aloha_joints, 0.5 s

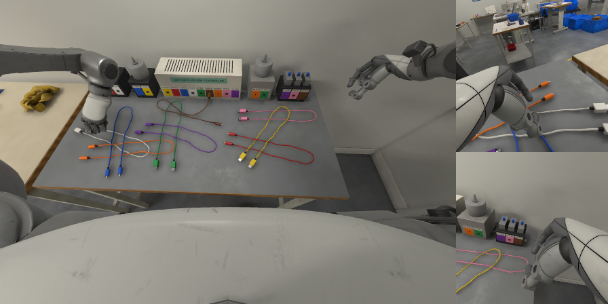R joints 9 75 13 115 -107 75 -134, 525 -395 1050, 8 33 -94, 97 -26 0, 13, tips 16 30 122, 18 71 124, 7 47 80, -11 43 72. L joints 79 71 -105 78 -83 101 23, 497 518 898, 2 40 -92, 100 -5 0, 13, tips 16 -30 122, 18 -72 124, 7 -47 80, -11 -44 71. Torso joints 711. Base. Head 0 62. Camera 119 -2 1391, 47 0 -88, 0 -100 0
[1.383, 1.241, -1.837, 1.354, -1.453, 1.764, 0.407, 0.12, 0.016, -0.030, 0.122, 0.018, -0.072, 0.124, 0.007, -0.047, 0.080, -0.011, -0.044, 0.071, 0.152, 1.304, 0.223, 2.004, -1.859, 1.317, -2.336, 0.13, 0.016, 0.030, 0.122, 0.018, 0.071, 0.124, 0.007, 0.047, 0.080, -0.011, 0.043, 0.072, 0.711, 0.000, 0.000, 0.000, -0.001, 1.081]

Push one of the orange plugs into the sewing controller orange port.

[1.382, 1.249, -1.837, 1.363, -1.454, 1.760, 0.408, 0.12, 0.017, -0.031, 0.122, 0.018, -0.071, 0.124, 0.007, -0.047, 0.080, -0.011, -0.044, 0.071, 0.148, 1.307, 0.229, 2.014, -1.859, 1.320, -2.328, 0.12, 0.016, 0.029, 0.122, 0.018, 0.071, 0.124, 0.007, 0.047, 0.081, -0.010, 0.043, 0.072, 0.711, 0.021, -0.047, 0.134, -0.002, 1.081]
